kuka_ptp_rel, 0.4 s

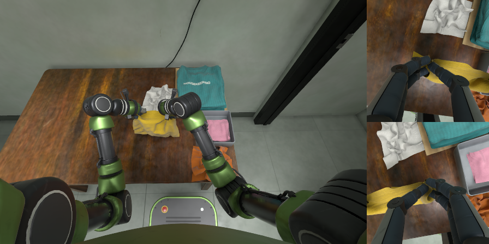R joints -31 9 114 20 -79 128, 521 57 199, 37 0 -93, -18 -98 -7, 0, tips 0 -7 145, 12 5 147, -12 3 147. L joints 11 1 123 45 -99 100, 520 214 198, 37 -1 -93, 16 -98 7, 0, tips 0 9 146, 12 -4 147, -12 -4 147. Torso joints 621. Base. Head 0 60. Camera 100 1 859, 50 0 -87, 0 -100 0

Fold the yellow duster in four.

R: PTP_REL {A1 -1.90, A2 -4.54, A3 0.39, A4 0.29, A5 2.45, A6 0.12}
L: PTP_REL {A1 0.69, A2 -5.54, A3 0.49, A4 -0.33, A5 1.49, A6 -3.47}
